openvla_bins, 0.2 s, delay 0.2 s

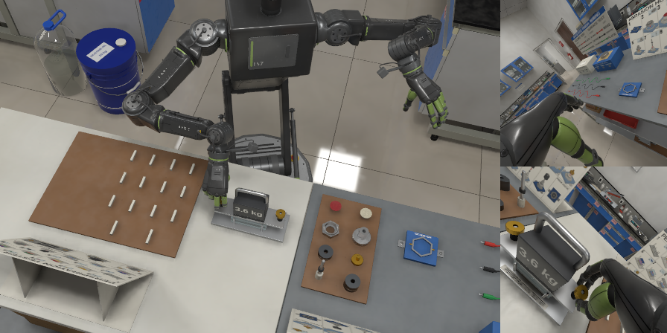R -87 100 1631, -2 56 83, -9 83 -56, 20, tips 12 29 124, 25 64 124, 5 65 125, -10 40 59, -21 39 54. L 530 -156 1611, 14 71 69, -60 -49 63, 96, tips 15 12 123, 21 -106 124, 4 -106 125, -13 -107 122, -28 -104 102. Base. Camera 1510, 2 -56 -83

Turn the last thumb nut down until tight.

129 128 128 127 142 149 12 129 131 125 128 127 127 128 127 127 128 129 127 128 128 128 128 128 128 128 128 128 255 128 128 128 128 128 128 128 128 128 128 128 128 128 128 128 128 128 128
